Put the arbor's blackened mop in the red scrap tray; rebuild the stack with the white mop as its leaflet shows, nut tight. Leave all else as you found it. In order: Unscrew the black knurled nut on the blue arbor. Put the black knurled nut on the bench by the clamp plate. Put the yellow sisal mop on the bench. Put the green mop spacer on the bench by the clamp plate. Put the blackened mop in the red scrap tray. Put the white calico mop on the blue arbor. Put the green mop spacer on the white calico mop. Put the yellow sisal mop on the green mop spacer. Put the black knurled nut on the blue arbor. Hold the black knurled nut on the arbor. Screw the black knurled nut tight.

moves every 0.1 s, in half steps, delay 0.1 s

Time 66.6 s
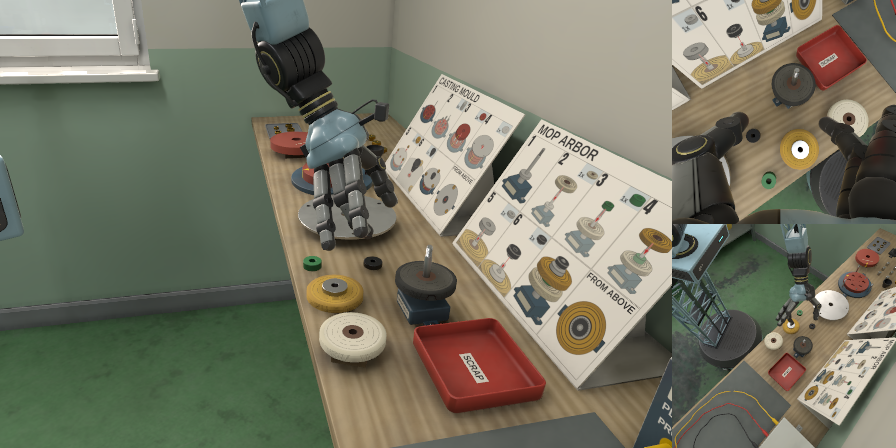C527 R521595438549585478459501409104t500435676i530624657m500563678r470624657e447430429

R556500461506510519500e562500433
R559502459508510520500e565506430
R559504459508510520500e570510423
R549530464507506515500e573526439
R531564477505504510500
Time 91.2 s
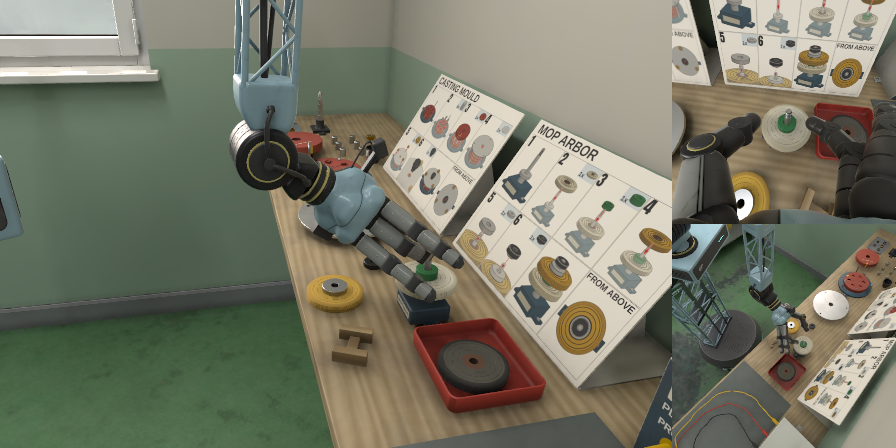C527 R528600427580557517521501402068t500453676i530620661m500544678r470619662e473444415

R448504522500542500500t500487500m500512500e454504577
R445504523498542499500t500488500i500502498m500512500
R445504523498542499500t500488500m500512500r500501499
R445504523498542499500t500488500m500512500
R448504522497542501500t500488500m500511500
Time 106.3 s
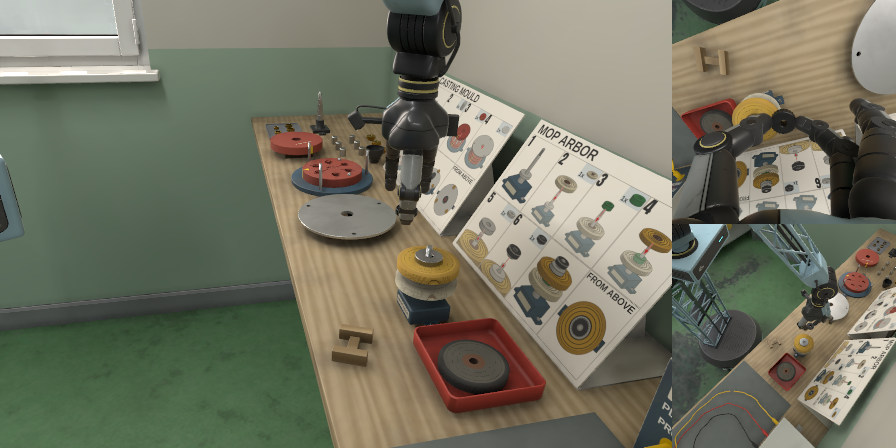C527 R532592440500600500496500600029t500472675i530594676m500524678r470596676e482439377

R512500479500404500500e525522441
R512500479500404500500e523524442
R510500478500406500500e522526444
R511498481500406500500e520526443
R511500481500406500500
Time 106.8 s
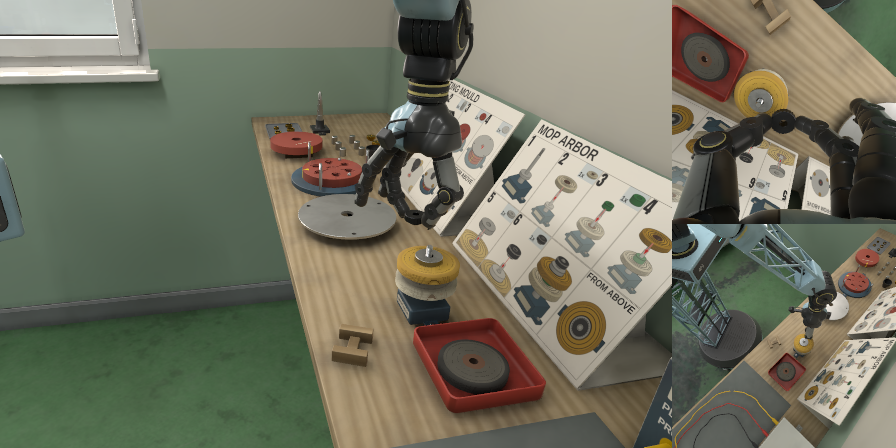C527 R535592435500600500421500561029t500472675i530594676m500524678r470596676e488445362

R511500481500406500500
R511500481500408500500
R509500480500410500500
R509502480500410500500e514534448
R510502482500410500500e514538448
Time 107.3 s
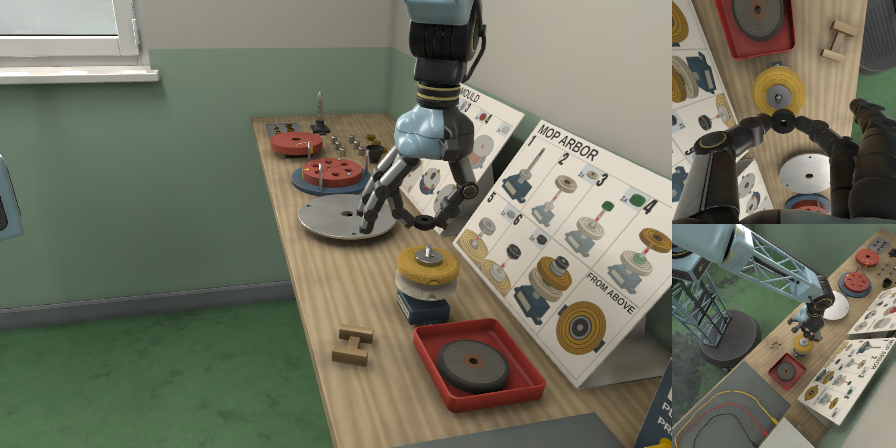C527 R537592430500600500400500491029t500472675i530594676m500524678r470596676e491451352

R510504482502410501500
R507510486502414501500
R506518489500424500500
R504518495500444500500
R501510498500472500500
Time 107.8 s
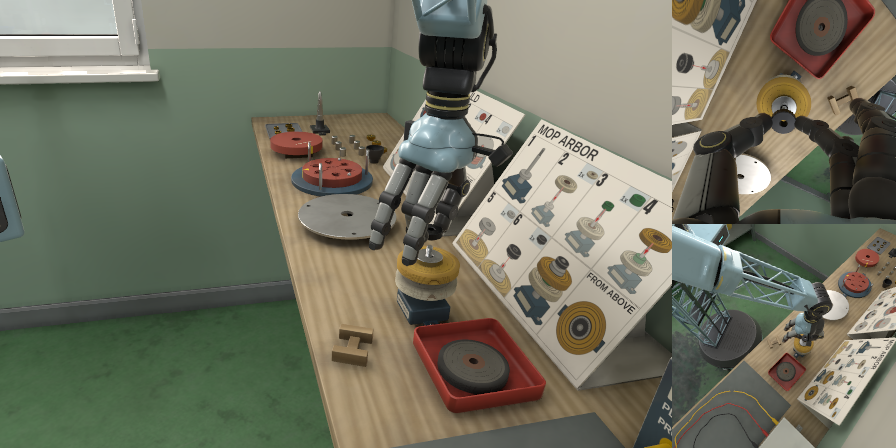C527 R539595427500600501436500423029t500472675i530594676m500524678r470596676e496462341

hold
hold
hold
R500506500498500499500
R501512498
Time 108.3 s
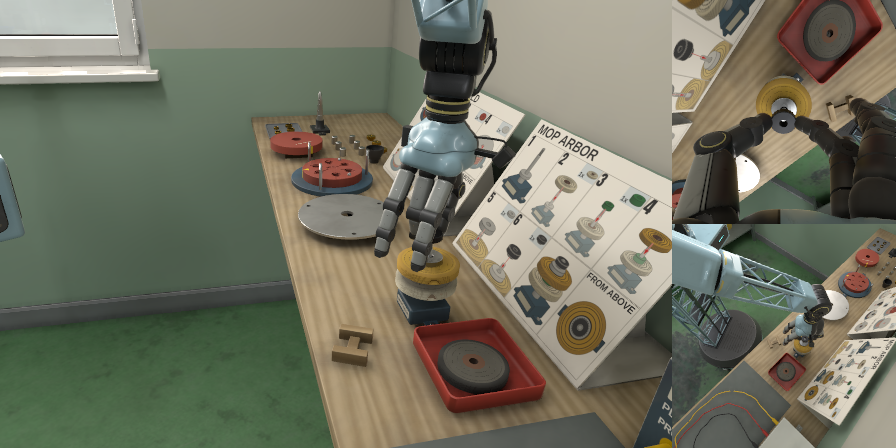C527 R539596426500600500439500421029t500472675i530594676m500524678r470596676e496462341

R502516501
R503516499
R500514500
R500514500e506514496
R500508500e504510495
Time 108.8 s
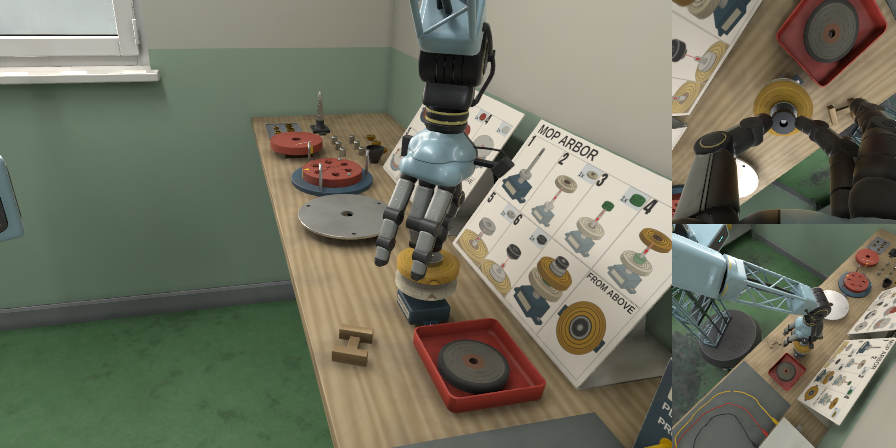C527 R539600426500600500439500421029t500472675i530594676m500525678r470596676e497465341

R500504500
hold
hold
R500500500500514500500
R500500500501532498500
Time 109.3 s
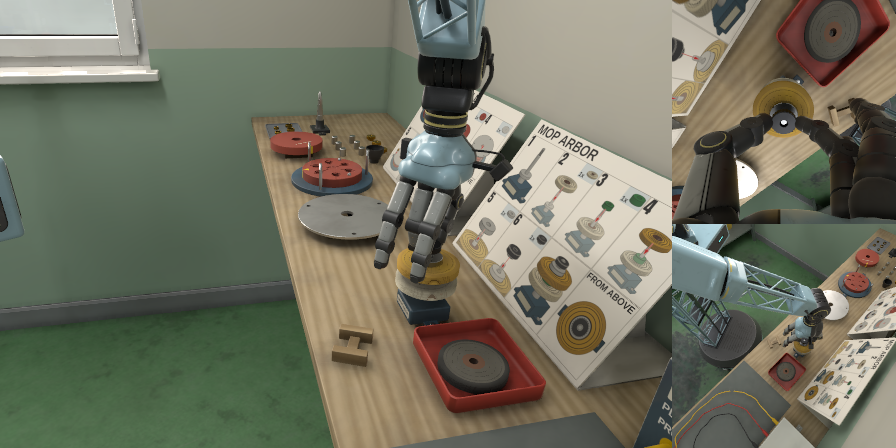C527 R539600426500600500438500421029t500473675i530594676m500525678r470596676e498466341

R500500500501560498500
R500500500502580501500
R500500500500592500500e481448559
R500500500500596500500e472432584
R502500501500598500500
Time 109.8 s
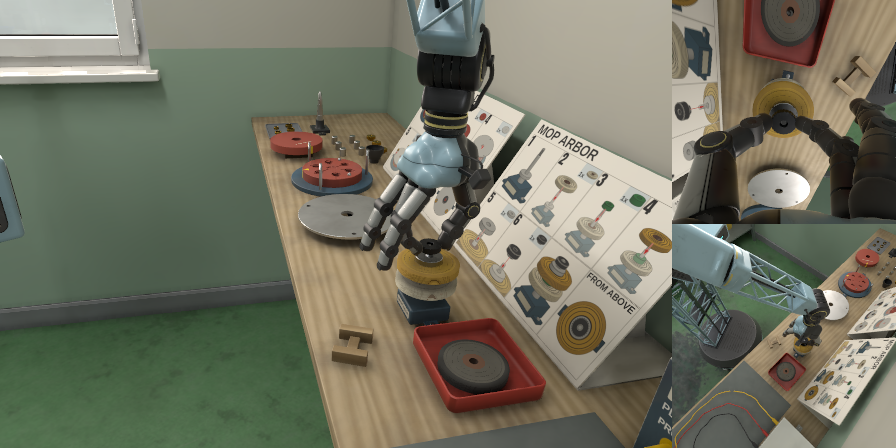C527 R539601426500600500402500482029t500472675i530594676m500524678r470596676e493454353

R502500501500598500500
R503500499500600500500
R500500500498600499500
R500500500498600499500t500507498m500484495r500499500
R500500500500602500500
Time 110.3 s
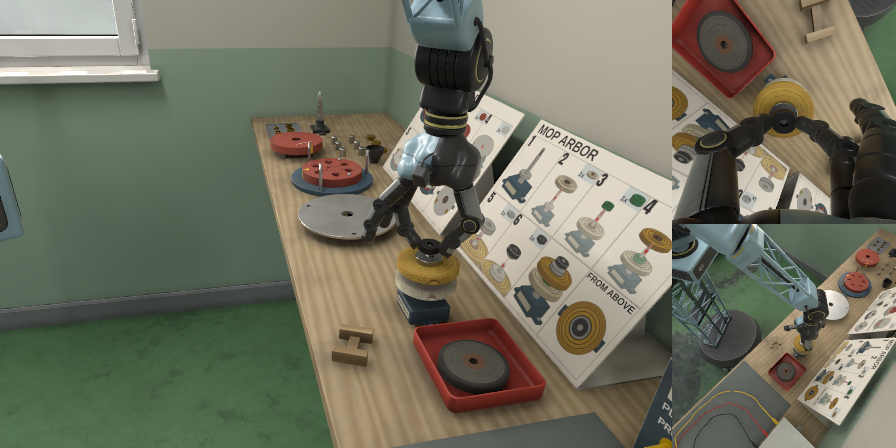C527 R539601426500600500424500566029t500473675i530594676m500525678r470595676e489446367

R500500500500604500500
R501500498500606500500
R500500500498608499500
R500500500498608499500
R500500500498610499500
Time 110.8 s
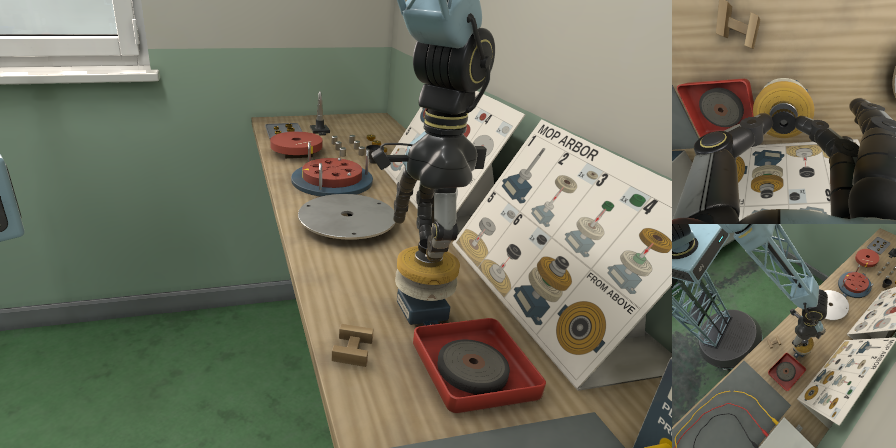C527 R539601426500600500511500599029t500472676i530594676m500524678r470594676e483441380

R501500498500610500500
R501502498500612500500
R500500500500614500500
R498500499500616500500
R498502499500616500500
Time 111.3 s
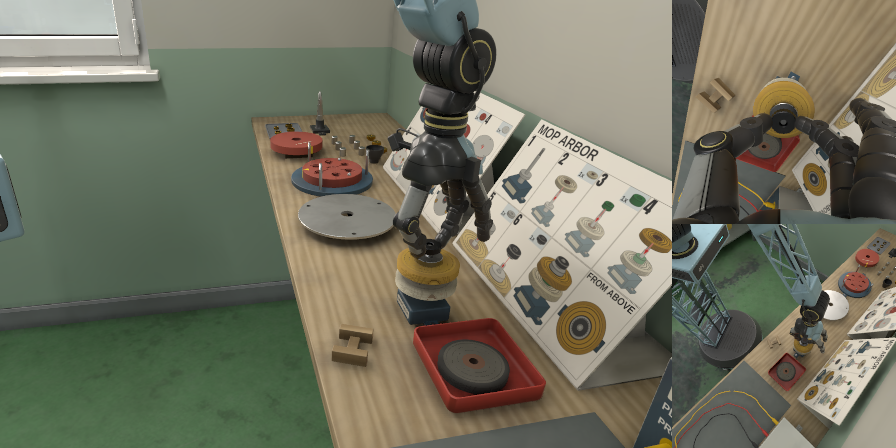C527 R540601426500600501590499543029t500472676i530594676m500524678r470594676e478439394

R498502499499616502500
R498502499499614502500
R498502499497614501500
R498500499498616499500
R499502502498616499500e479508552
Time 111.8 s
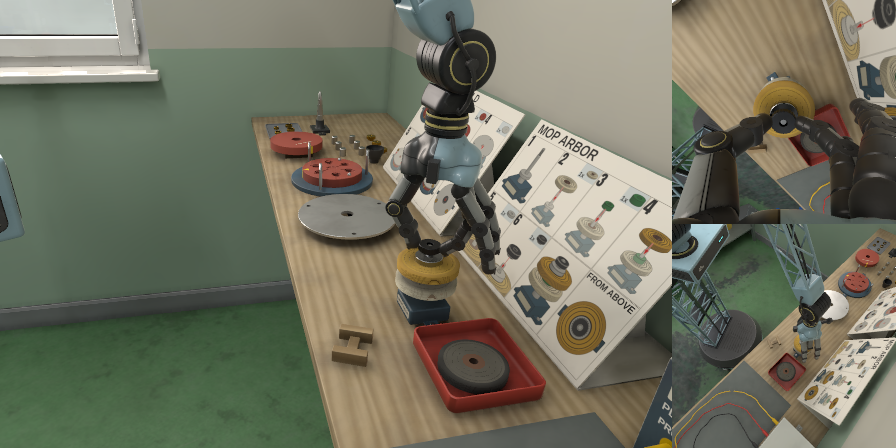C527 R540601426500600500582500443029t500472676i530594676m500524678r470594676e472439409

R497502501500614500500
R499502502500612500500
R499502502500612500500
R499502502500608500500
R499502502500606500500
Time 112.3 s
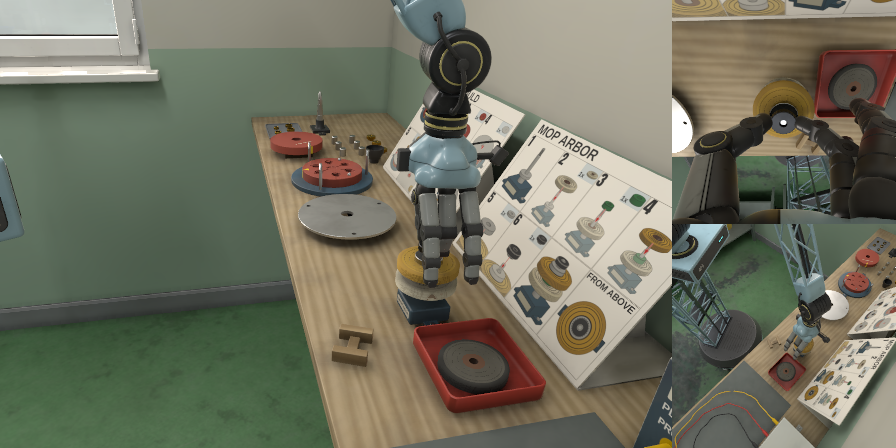C527 R540601426500600500495501400029t500472676i530594676m500524678r470594676e466442422

R499502502499604502500
R499502502499604502500
R501502503500588500500
R499502502500562500500
R501502503500534500500
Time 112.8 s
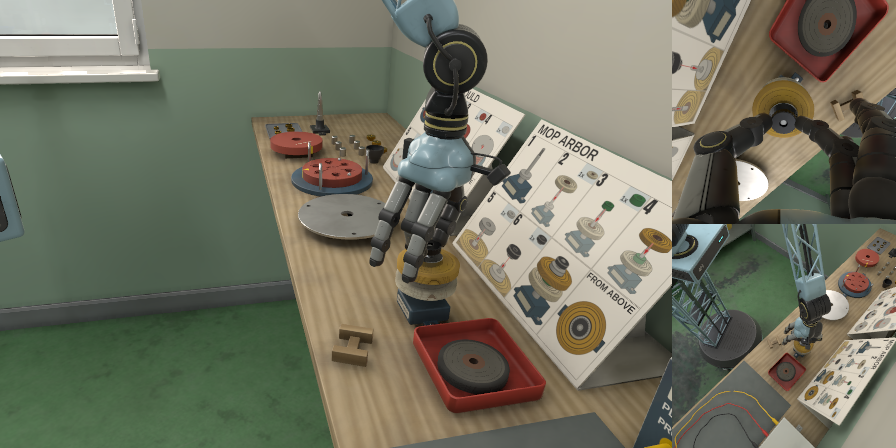C527 R539601426500600501424501435029t500472676i530594676m500524678r470594676e461446433

R501502503
hold
hold
R500500500500500500500
hold
hold
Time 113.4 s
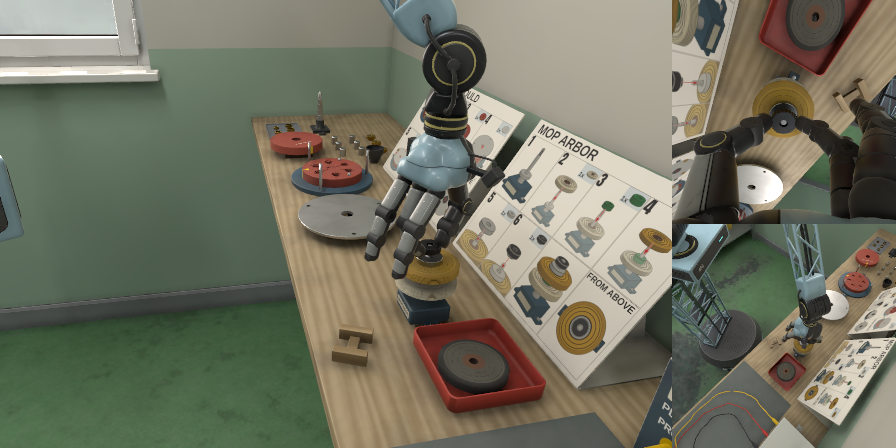C527 R539601426500600501420500441029t500472676i530594676m500524678r470594676e461447434

hold
R500500500500500500500
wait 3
R500500500500494500500m500487495
R499500502500488500500t500503499m500494498
R499500502500478500500t500499500m500500501
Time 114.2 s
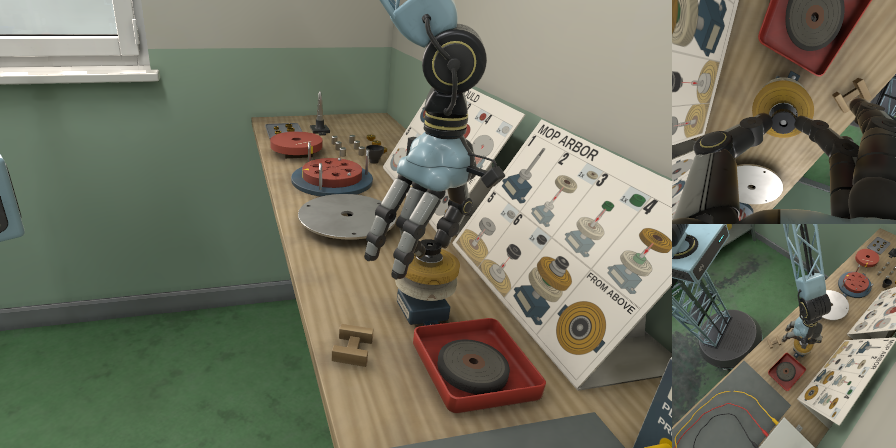C527 R539601426500600500421500438029t500472676i530594676m500524678r470594676e461447434

R500500500500464500500m500501500
R500500500500436500500t500499500
R500500500501410498500t500499500m500500499
R500500500501396498500t500498500i500504498m500502500r500504498
R500500500500394500500t500494500i500509496m500506500r500509496
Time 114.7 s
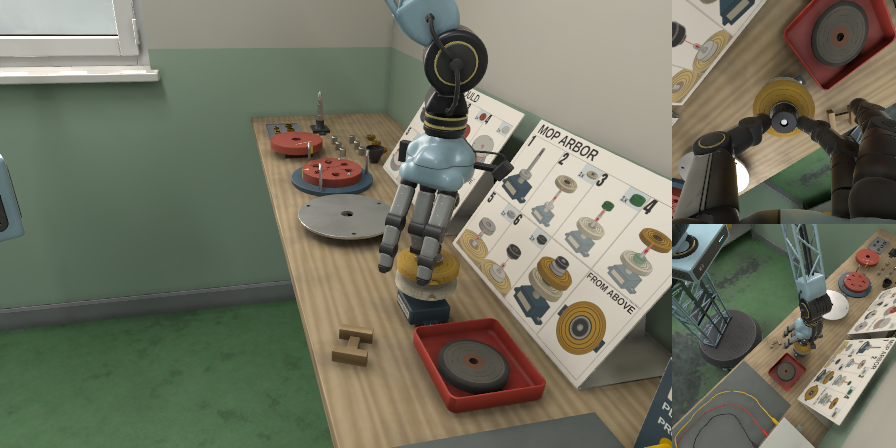C527 R539601426500600500464500407033t500470676i530594676m500527678r470595676e464443426

R500500500500394500500t500493500i500519490m500508500r500516491
R500498500500392500500i500517490r500517490
R499498497502388501500t500497500i500515490m500503500r500516489
R500500500502386501500i500512491r500513490
R501500498500386500500r500510492
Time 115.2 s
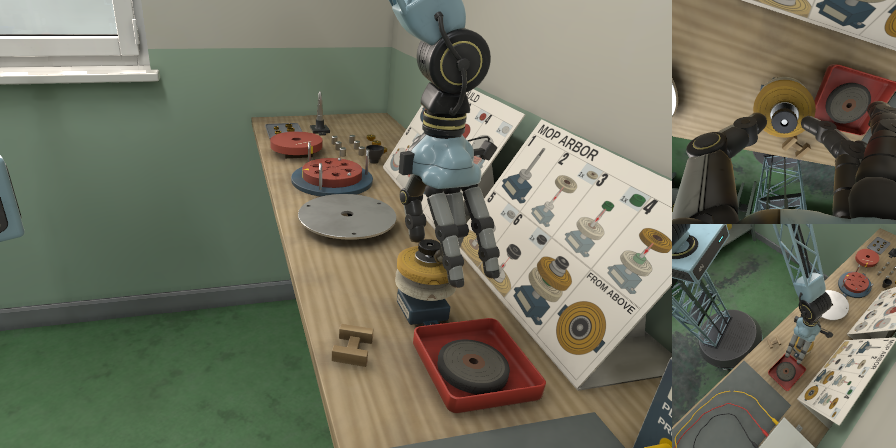C527 R539601426500600500558500419048t500464676i530615664m500534678r470615664e470440412

R500500500500386500500i500506495r500507495
R498498499500384500500i500504497r500504497
R501500498502384501500
R500500500502386501500
R500500500500386500500
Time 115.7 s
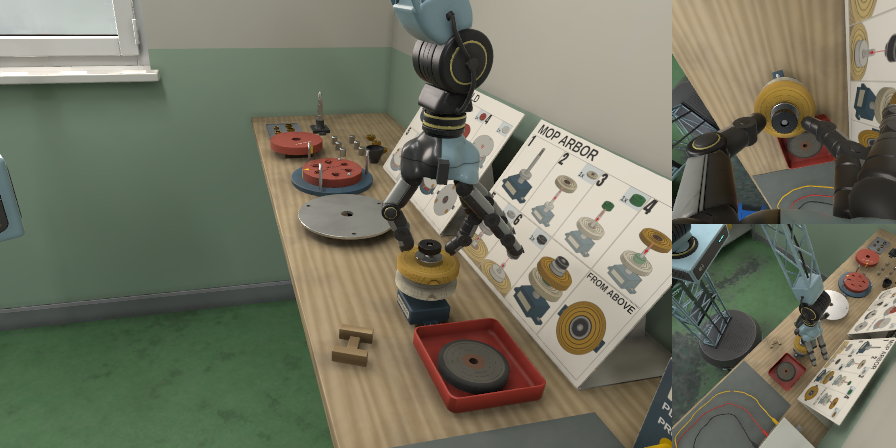C527 R539601426500600500600500510048t500463676i530624657m500534678r470624657e476438398

R500500500500386500500e526506439
R500500500500384500500
R501500498500386500500
R498500499499388502500
R500500500499390502500
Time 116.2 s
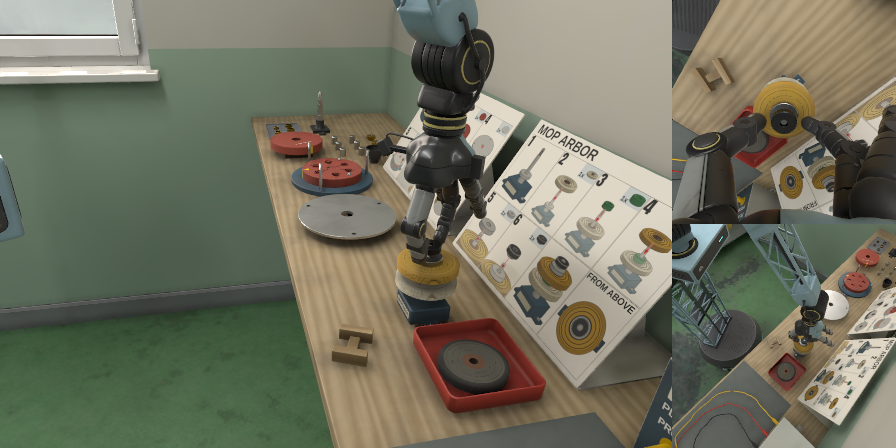C527 R539601426501600500542500591048t500463676i530624657m500534678r470624657e482440384

R503500499502392501500
R501500498502392501500
R498500499500394500500
R499500502500396500500
R499500502500398500500
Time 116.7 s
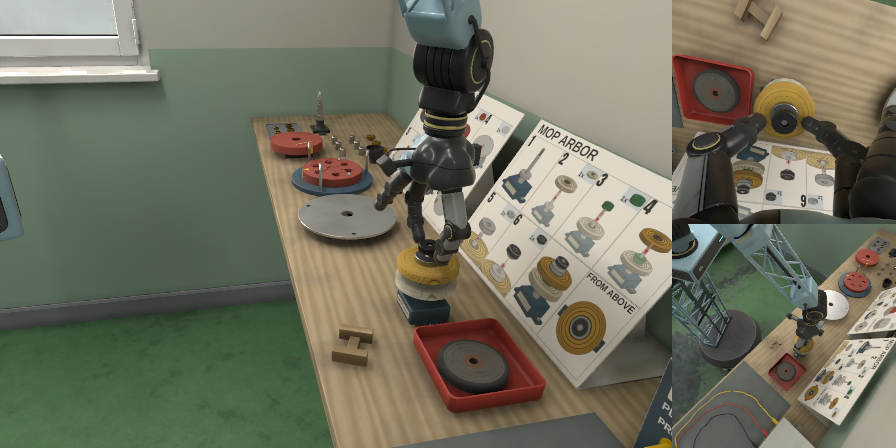C527 R539601426500600500448500585048t500463676i530624657m500534678r470624657e487444371

R500502500500398500500e519526445
R500500500500400500500
R500500500500400500500
R502500501500400500500t500501500m500499500
R498502499500402500500t500504499i500498501m500495499r500498501
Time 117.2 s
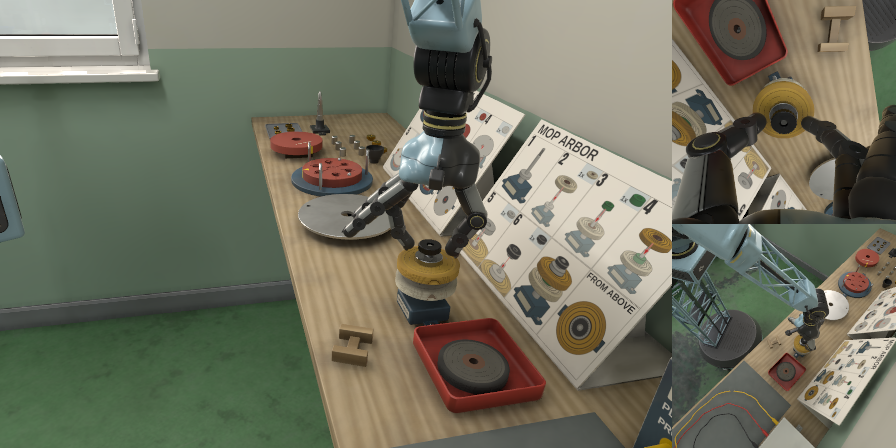C527 R539601426501600500401501511048t500463676i530624657m500534678r470624657e492451358

R500502500499404502500t500502500i500500499m500498500r500501500e519538447
R500500500499406502500t500502500i500501500m500497500r500501500e524554432
R500500500502408501500t500506499i500497503m500492498r500497503
R500500500502420501500t500502500i500501500m500497500r500500501
R499500502500438500500t500505500m500496500e507522475
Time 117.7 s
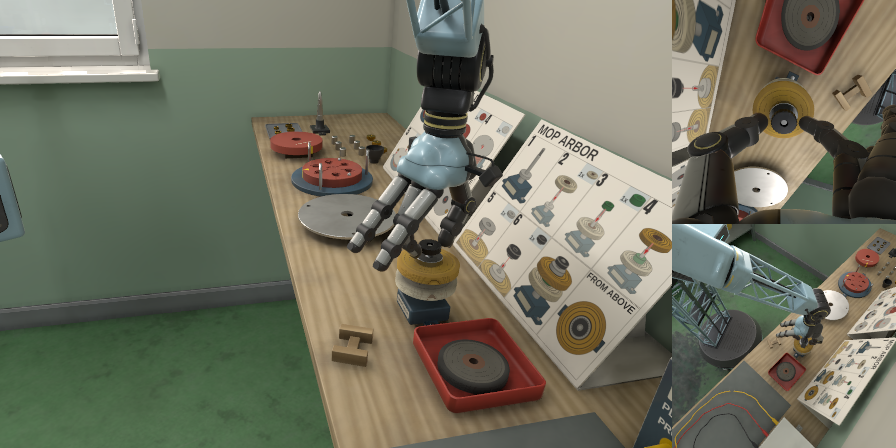C527 R539601426500600500427500432037t500468675i530623658m500528677r470622659e496462345

R499500502500462500500t500507501i500502498m500498502
R500502500500484500500t500505501m500497501
Rt500501500m500502500
Rt500502499i500501499m500494498r500499501
Rt500506498i500499501m500488496r500494505
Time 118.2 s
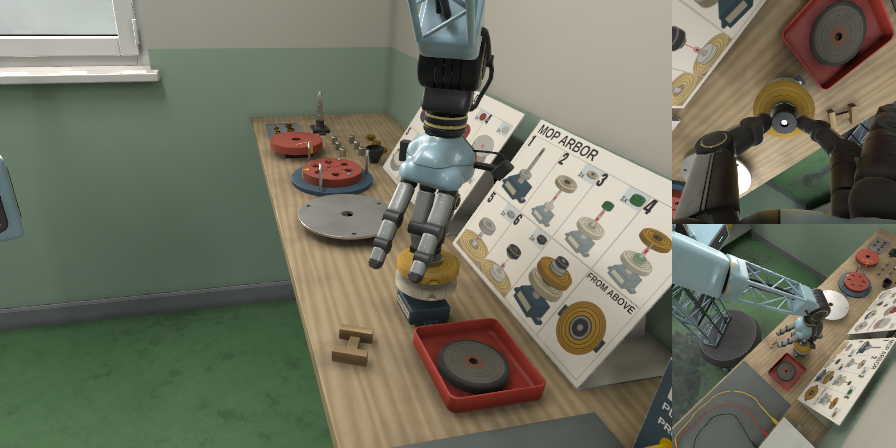C527 R539601427500600500445500416033t500472676i530621660m500528678r470624657e497464343

R499500497500510500500t500508497i500495504m500484495r500493506
R500498500500524500500t500508497i500493506r500492506
R500498500500548500500t500510497i500492506m500485496r500492506
R500500500500574500500i500493505m500486496r500492506
R500500500500588500500i500495503r500492505e481452553
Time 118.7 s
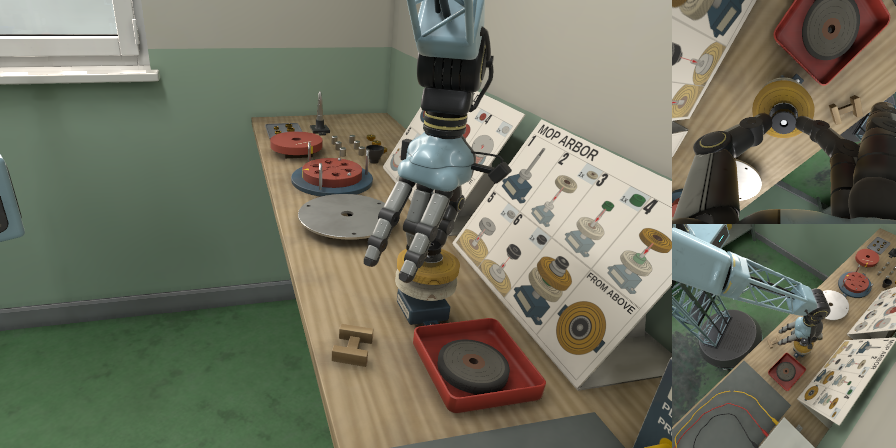C527 R539601426500600500426500432030t500472676i530612668m500525678r470614665e496460347

R500498500500594500500i500499501r500492505
R500498500500596500500i500501499r500492505
R500500500500598500500r500492505
R498500499498596499500r500492504
R498498499498596499500r500493503
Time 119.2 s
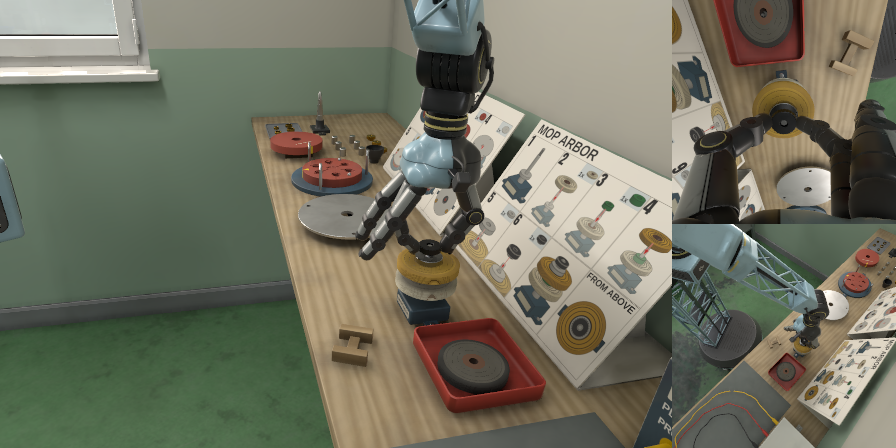C527 R539601426500600501401500512030t500472676i530604673m500525678r470602673e491450360

R498498499500598500500r500495502
R500498500500600500500r500496502
R500500500500602500500
R500500500500604500500
R498498499500608500500e483480549
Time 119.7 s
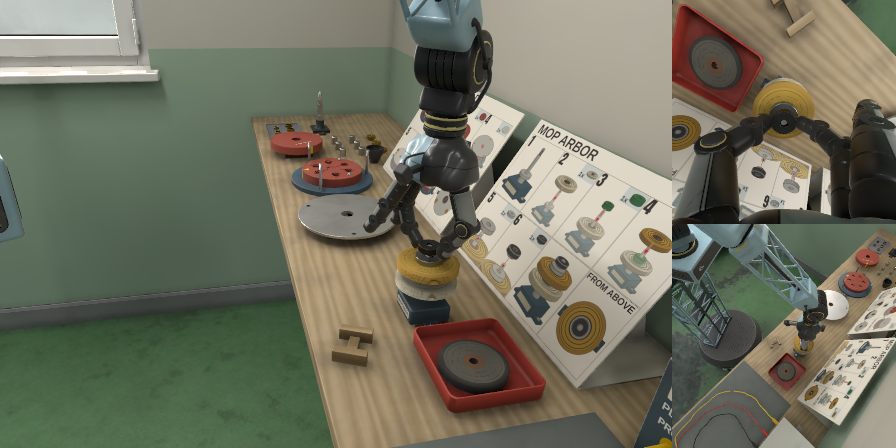C527 R539601426500600501447499585030t500472676i530603674m500525678r470595676e486444372

R498500499498610499500
R498500499498610499500
R498498499500610500500
R498500499500610500500
R500500500499612502500
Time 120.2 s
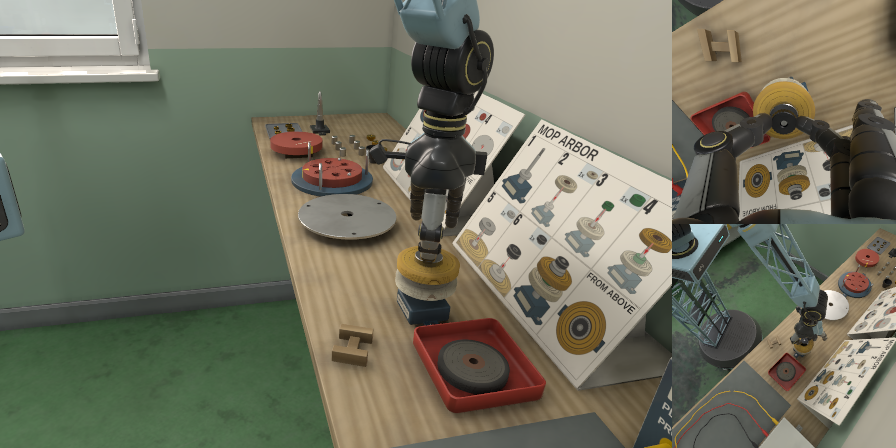C527 R539601426501600501542499591030t500472676i530603674m500526678r470594676e481440386

R498498499499616502500
R498500499500616500500
R498500499498616499500
R497500501498616499500
R499500502499616502500
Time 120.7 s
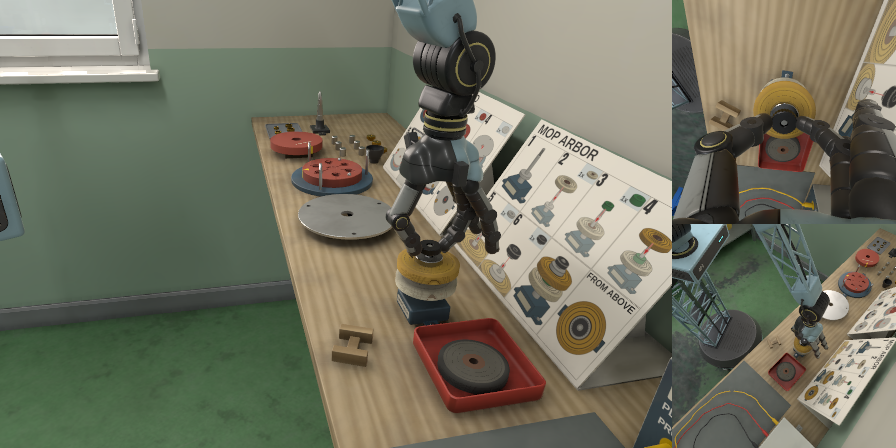C527 R539601426500600500600500509030t500473676i530603674m500526678r470594676e475439401

R500500500500614500500
R498500499500614500500e479506548
R498500499500616500500
R500500500499614502500
R500500500499612502500
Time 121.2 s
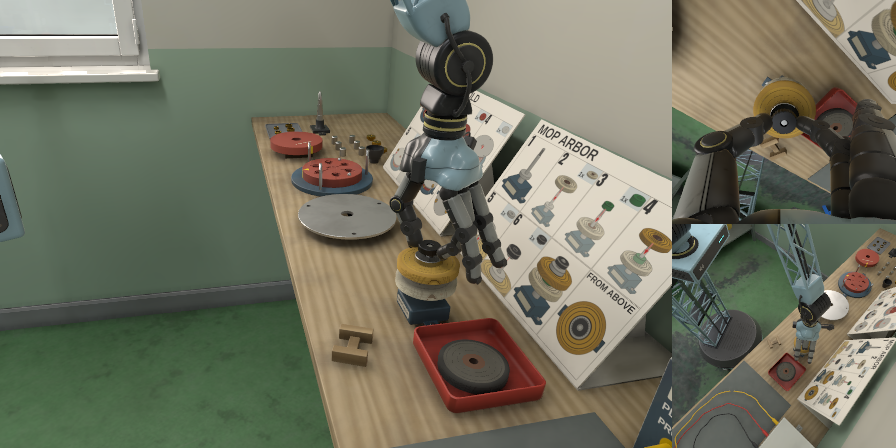C527 R539601426500600501558500419030t500472676i530603674m500526678r470594676e470440414

R500500500498610499500
R498500499498610499500
R500500500500610500500
R500500500500608500500
R500500500500598500500e483516541
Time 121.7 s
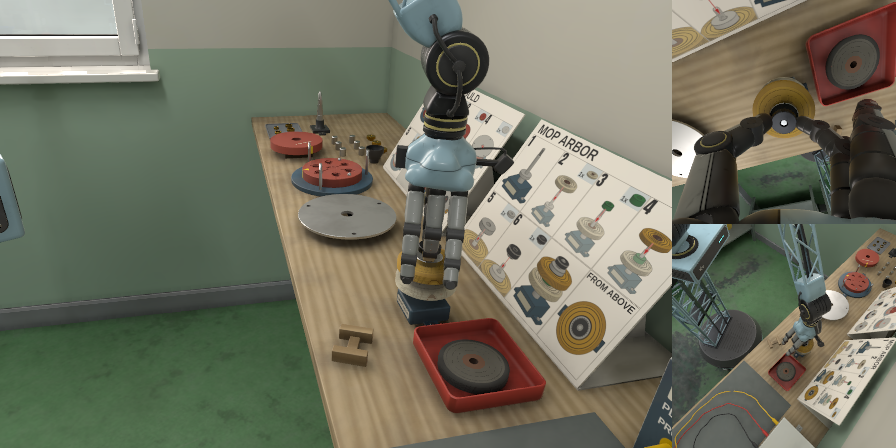C527 R539601426500600501463501407030t500472676i530603674m500526678r470594676e463444428

R500500500500572500500e490508522
R500500500500544500500
R500500500500520500500
hold
hold
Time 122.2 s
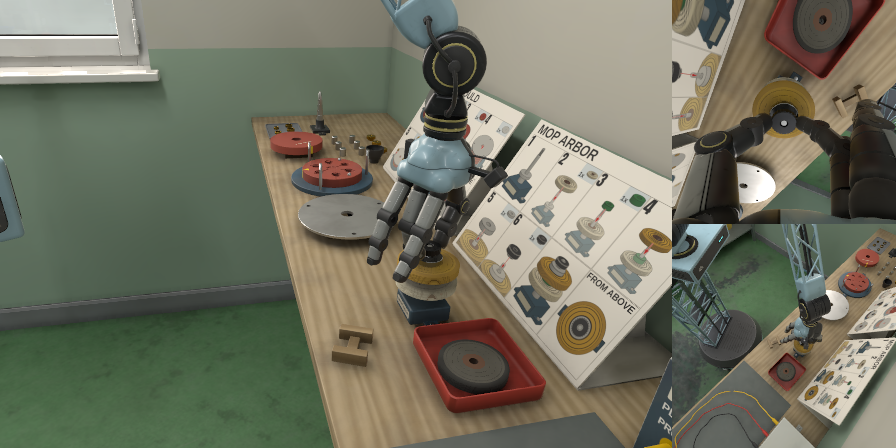C527 R539601426500600501425501434030t500472676i530603674m500526678r470594676e462446432

R500498500500494500500t500506498i500503498m500490497
R500498500500490500500t500501500i500501499m500498500
R500500500500480500500t500499500i500501500m500501500
R500500500500464500500
R498500499500436500500t500499500m500501500
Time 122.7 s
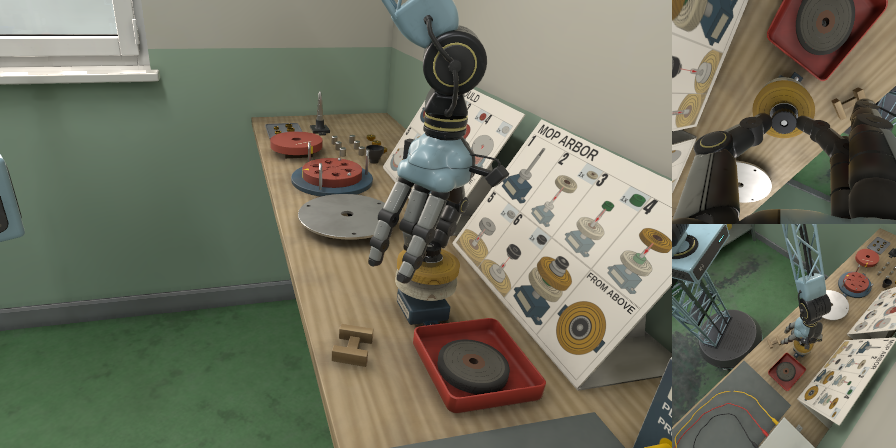C527 R539601426500600500432500426032t500471676i530601675m500527678r470594676e463445430

R499500497500410500500t500499500
R501500498500396500500t500496500i500504498m500504500r500506497
R500500500500390500500t500491500i500511492m500507500r500515492
R500498500500390500500i500516489r500520489
R498498499502390501500t500495500i500515489r500519488e527484437
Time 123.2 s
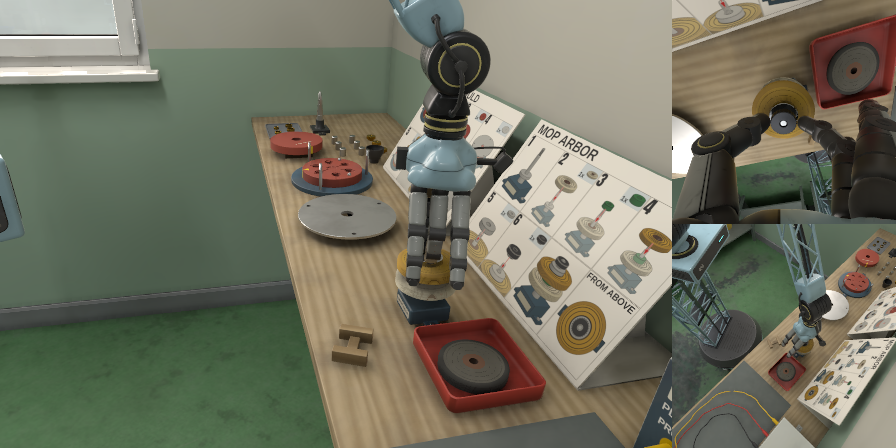C527 R539601426500600500511500401043t500466676i530609670m500532678r470603672e468441419

R501500498502388501500t500499500i500512491r500515489
R501500498502386501500i500507494r500510492
R500498500500386500500r500507494
R497498501500386500500i500503497
R500500500502386501500
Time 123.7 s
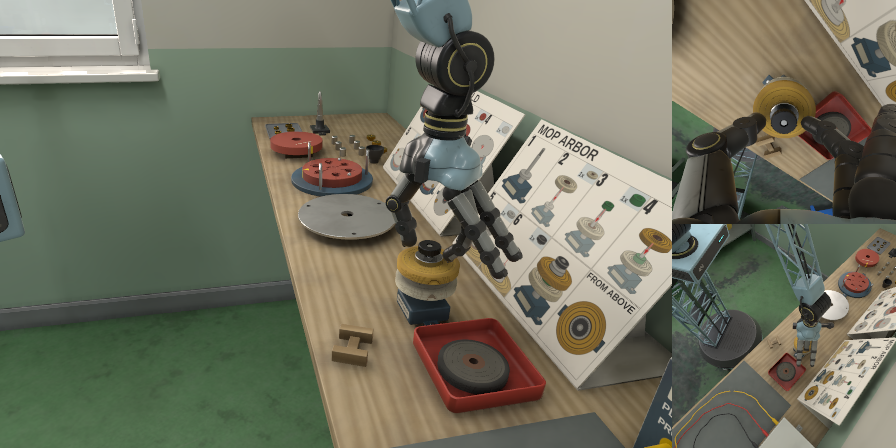C527 R539601426500600499590499457048t500463676i530622659m500534678r470623658e474439404

R501502498502384501500i500503497
R501500498502384501500
R498500499500386500500
R500500500500388500500i500504496e524508438
R500500500500388500500
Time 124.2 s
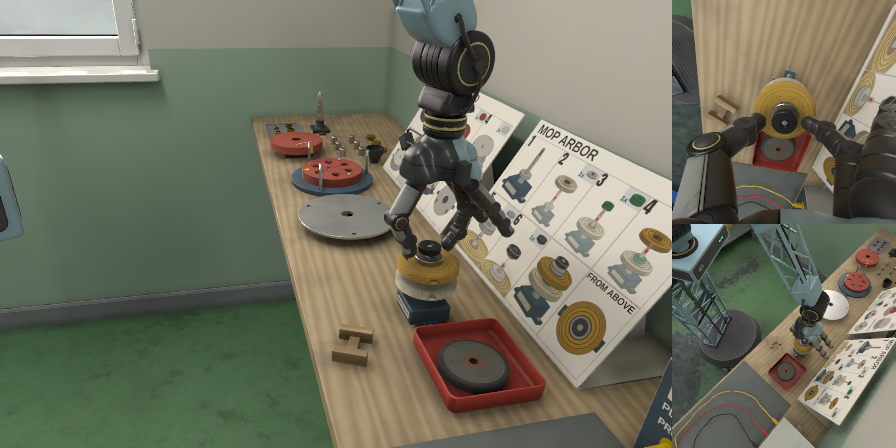C527 R539601426500600500582500557048t500463676i530622659m500534678r470624657e480440390

R501500498502390501500
R500498500502390501500i500503497
R500500500500392500500
R500500500500394500500i500503497
R500502500500396500500
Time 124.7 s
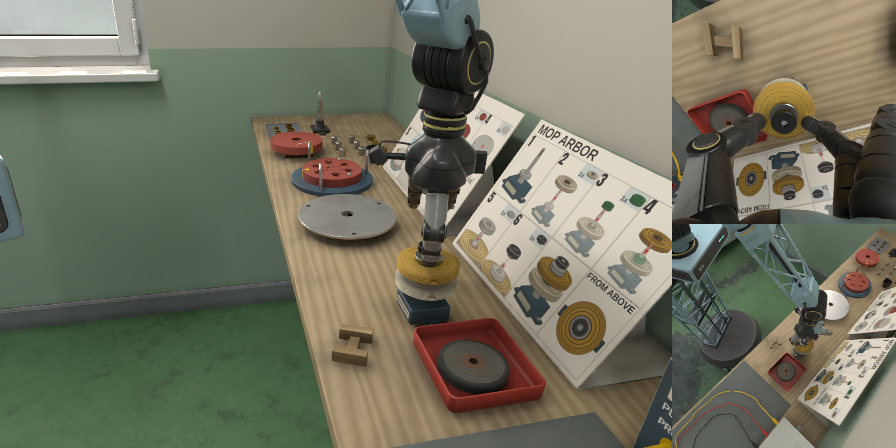C527 R539601426500600500507500600048t500463676i530621660m500534678r470624657e484442378

R502500501500396500500
R500500500500396500500
R500500500500398500500i500503497
R500500500500398500500
R500500500500400500500e521530448
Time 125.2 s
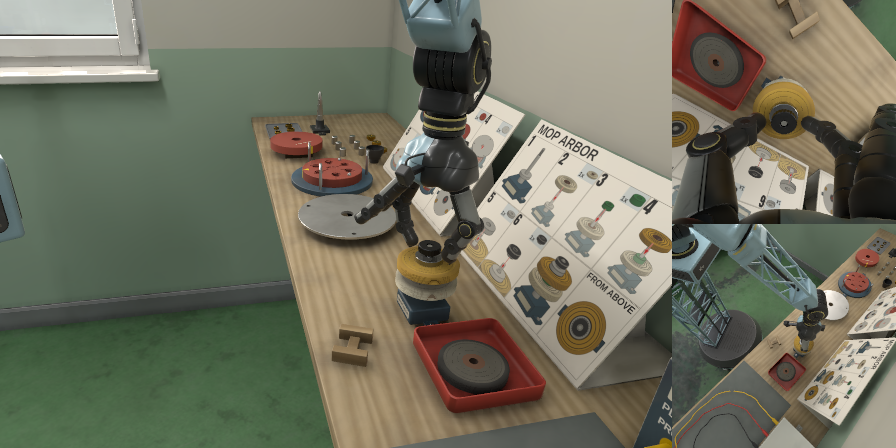C527 R539601426501600500418500557048t500463676i530620661m500534678r470624657e490448363

R500500500500402500500i500503497
R500500500500404500500t500501500i500505496m500499500
R497502501500406500500t500504499i500504496m500494498r500499501e517536453
R497502501499406502500t500501500i500505495m500498500r500501500e522552438
R501500498500406500500t500502499m500497499r500500501
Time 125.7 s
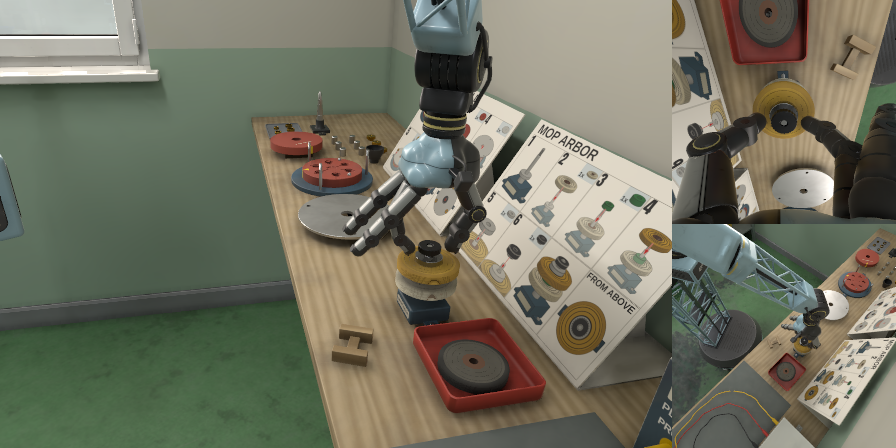C527 R539601427500600500404500472044t500465676i530620661m500532678r470624657e495458350

R503500499500406500500t500501500m500501500r500500499e514542454
R499500504500416500500t500503500m500498500
R499500502500434500500t500506501m500495501r500501499
R500500500500456500500t500509500m500491500
R498500499500480500500t500504500m500498500
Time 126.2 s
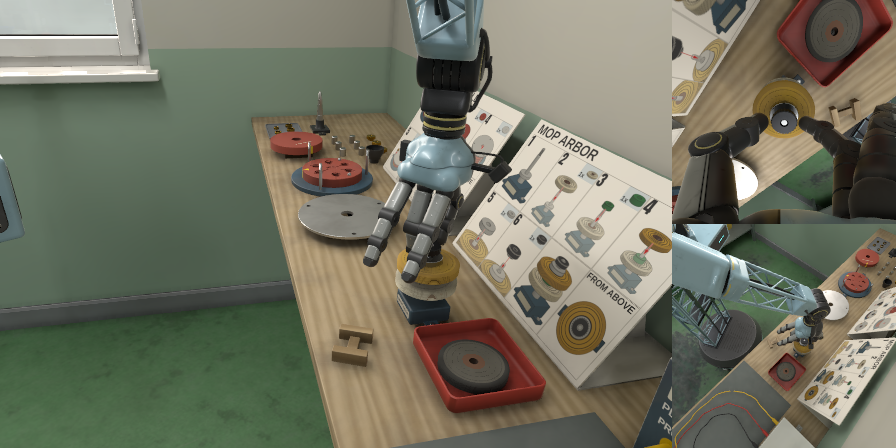C527 R539601427501600500446500416037t500469676i530619662m500529678r470625656e497465342

Rt500504499i500504496m500495499r500498502
R500500500t500506498i500501499m500490497r500494505
Rt500509497i500497502m500485495r500493506
R500500500500506500500i500495504r500492506
R500500500500520500500t500510497i500495504m500486495r500492506
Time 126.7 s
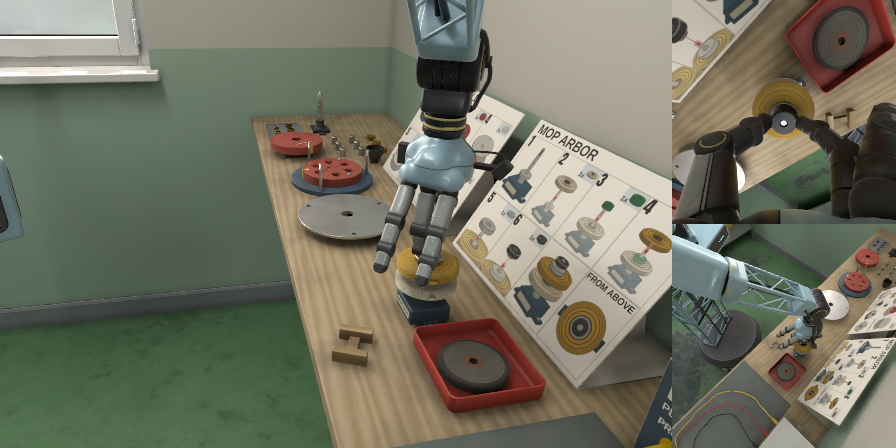C527 R539601426500600500450500413029t500472675i530614666m500525678r470619661e497465342

R500498500500542500500i500497502m500486496r500492506
R500498500500568500500i500497502r500492505e494482517
R500500500500586500500r500492505
R500500500500594500500i500497502r500492505e483452553
R500498500500596500500r500492505
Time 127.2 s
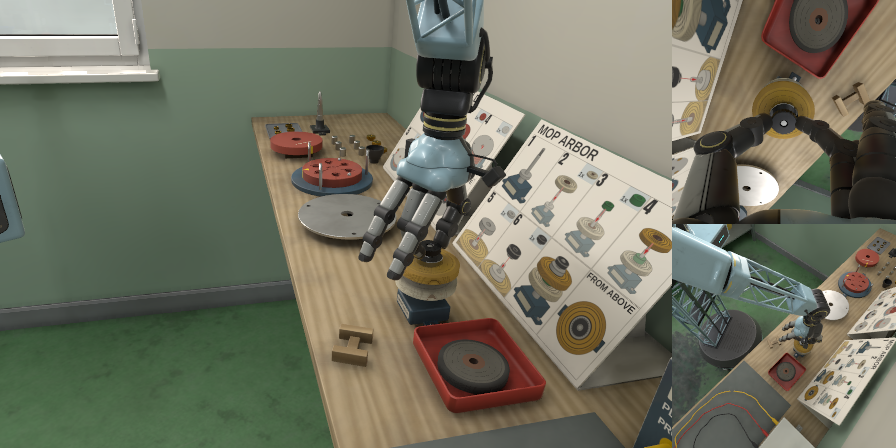C527 R539602426500600500413500450029t500473675i530609670m500525678r470607669e495459349

R499498502500598500500r500492505
R500500500500598500500r500492504
R500498500500596500500
R500500500500598500500
R498500499500600500500r500498501
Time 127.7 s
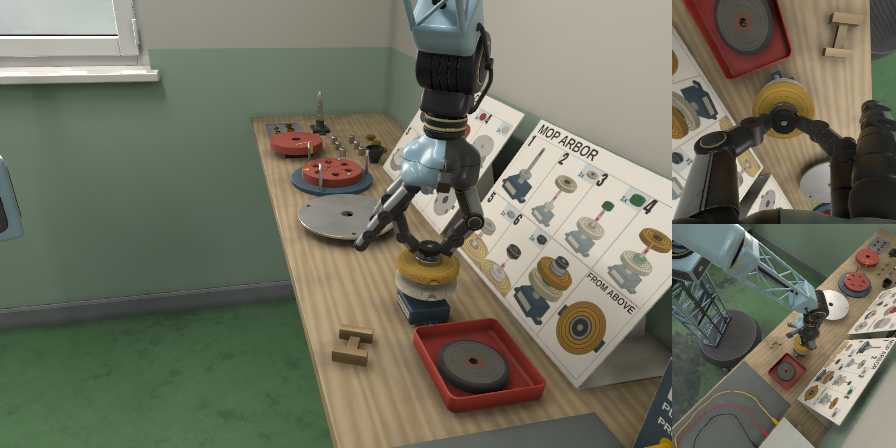C527 R539601426500600500406500535029t500473675i530607671m500525678r470596676e491450361

R498500499498602499500
R500498500498604499500
R500500500500604500500
R498500499500604500500
R498500499500606500500
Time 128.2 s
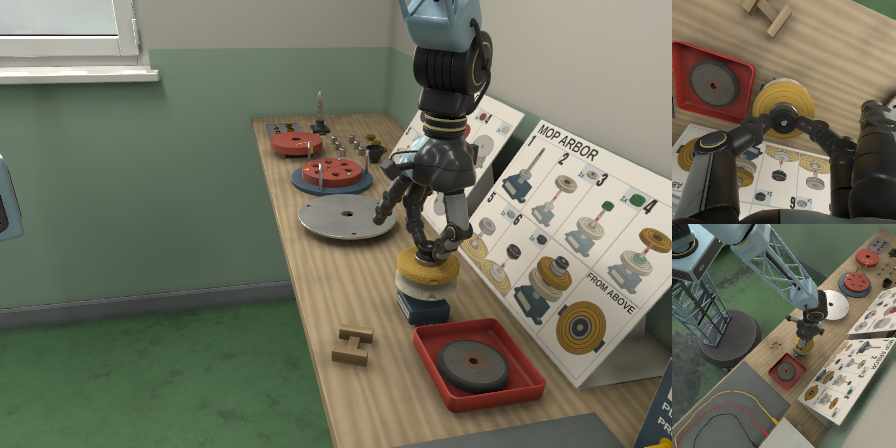C527 R539602426500600501472499596029t500473675i530607671m500525678r470595676e486443374

R500500500498608499500
R498500499500610500500
R498500499500610500500e481490546
R498500499500610500500
R498500499499612502500
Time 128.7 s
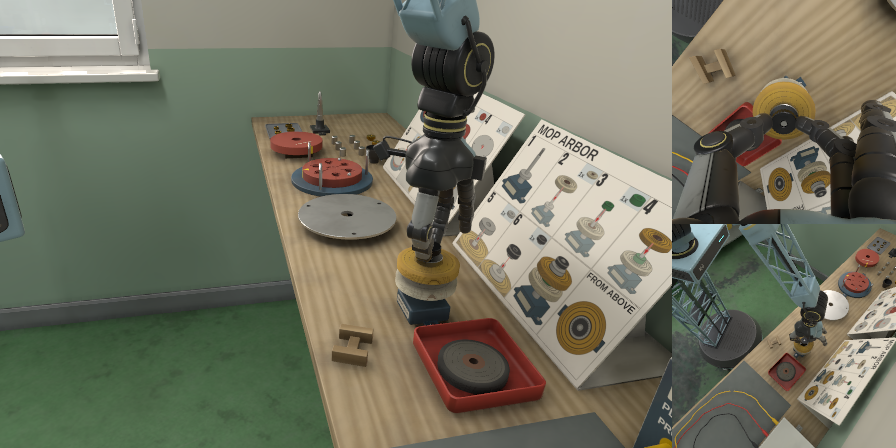C527 R539602426501600501557499582029t500473675i530607671m500525678r470595676e482440385

R498500499499614502500
R500500500499616502500
R498500499498616499500
R498500499498616499500
R498500499500616500500
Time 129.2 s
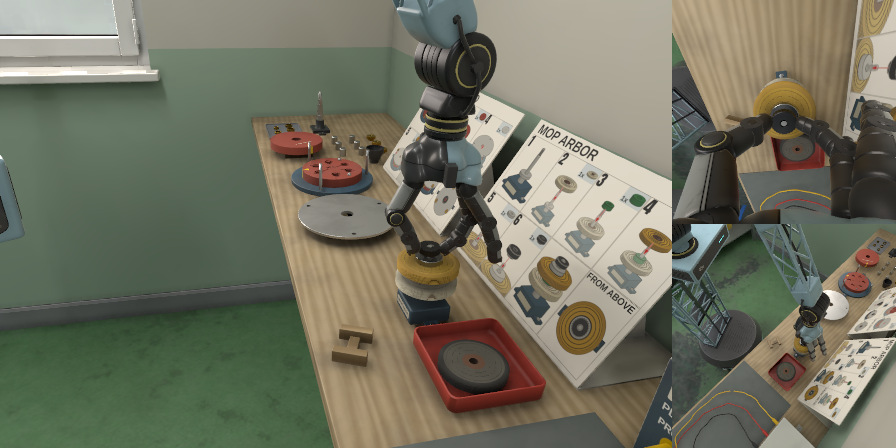C527 R539602426500600501600500493029t500473675i530607671m500525678r470595676e476439399

R500500500500614500500
R500500500499614502500
R500500500499612502500
R498500499500612500500
R498500499498610499500
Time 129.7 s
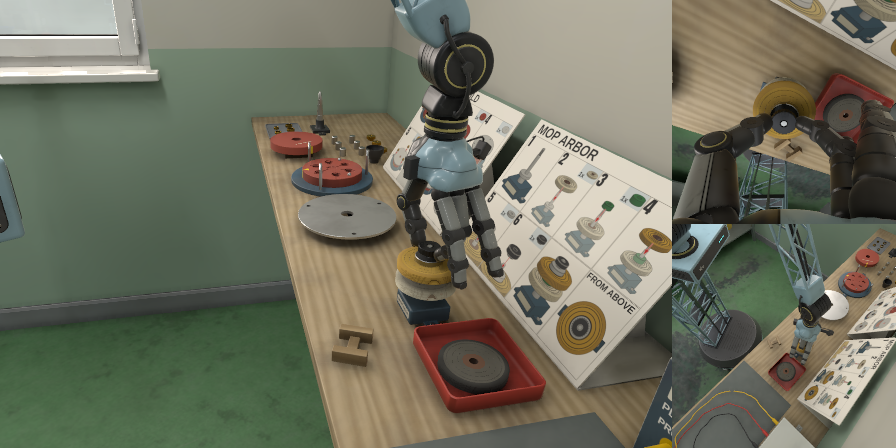C527 R540602426500600501536501407029t500473675i530607671m500525678r470595676e469441416

R500500500498610499500e479514552
R500500500499608502500
R500500500500604500500
R500500500500582500500
R498500499500556500500
